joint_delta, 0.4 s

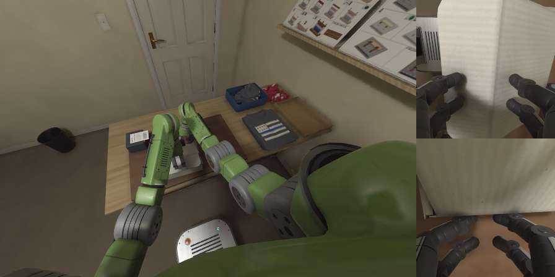R joints -10 33 22 39 153 112 64, 629 -55 861, 0 17 -99, -1 99 17, 18, tips 19 -17 147, 18 17 146, -18 17 147, -18 -17 146. L joints -26 -13 80 45 121 147 -33, 463 8 965, -1 0 -100, 100 0 -1, 58, tips 18 37 147, 18 -37 147, -18 -37 147, -18 37 146. Torso joints 750. Base. Camera 103 -24 1588, 56 -19 -81, -33 -94 0

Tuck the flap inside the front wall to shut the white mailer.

R500499501501499501500501t500501500i500500500m500500500r500501500 L472425422665552369608501t500500500i500499500m500501500r500501500 B500500500
